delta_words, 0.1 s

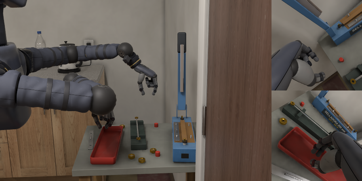R -145 457 1259, 3 100 0, 100 -3 8, 11, tips 15 33 124, 24 60 125, 6 60 125, -10 40 64, -22 40 58. L 50 373 1458, 0 100 0, -99 0 10, 19, tips 15 -23 125, 15 -70 126, 6 -43 74, -10 -41 66, -22 -39 59. Base. Camera 525, -1 24 97, 100 2 0

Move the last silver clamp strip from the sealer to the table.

R right 55 up 9 near 11 cw 2 close 1t500500500i500500500m500500500r500500502l500499501 L right 0 open 1t500500500i500500500m500500500r500500499l501500500 B500500500
